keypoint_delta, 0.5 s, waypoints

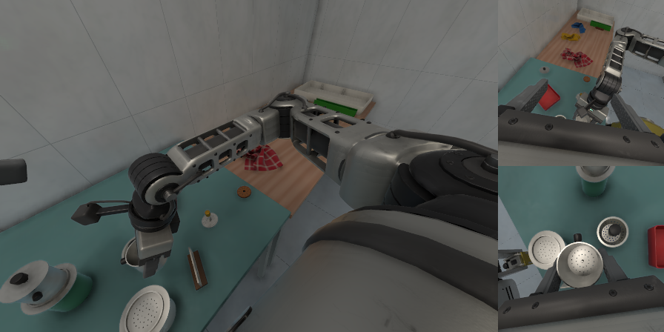R -213 375 119, -37 90 -22, -51 0 86, 59. L -260 100 130, 44 54 72, 84 3 -54, 110. Base. Camera 509, 0 70 72, 100 0 0

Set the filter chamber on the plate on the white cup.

R504500467495500505501500495 L500500500 B500500500
